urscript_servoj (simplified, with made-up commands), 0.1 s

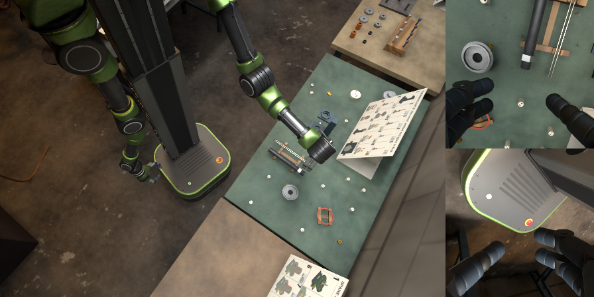R joints 103 -6 32 38 -41 96, 98 -254 623, -4 54 -84, -72 57 40, 30, tips 0 -24 145, 12 23 146, -12 23 146. L joints 1 31 55 -36 -96 -75, 628 287 949, 1 -5 -100, -29 96 -5, 53, tips 0 36 145, 12 -34 146, -12 -34 146. Torso joints 798. Base. Camera 718 -260 2042, -32 24 -92, 64 77 -2
right: servoj([1.7902, -0.0996, 0.5512, 0.6691, -0.7233, 1.6676])
right: rq_move(195)
right: set_thumb([0.000, -0.024, 0.145])
right: set_index([0.012, 0.023, 0.146])
right: set_middle([-0.012, 0.023, 0.146])
left: servoj([0.0169, 0.5375, 0.9654, -0.6251, -1.6806, -1.3056])
left: rq_move(148)
left: set_thumb([0.000, 0.036, 0.145])
left: set_index([0.012, -0.034, 0.146])
left: set_middle([-0.012, -0.034, 0.146])
set_torso([0.798])
set_base([0.000, 0.000, 0.0000])

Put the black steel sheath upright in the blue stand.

right: servoj([1.7856, -0.0991, 0.5495, 0.6715, -0.7207, 1.6695])
right: rq_move(194)
left: servoj([0.0091, 0.4903, 1.0001, -0.6868, -1.6230, -1.3802])
left: set_index([0.012, -0.035, 0.146])
left: set_middle([-0.012, -0.035, 0.146])
set_base([0.000, 0.000, -0.0002])
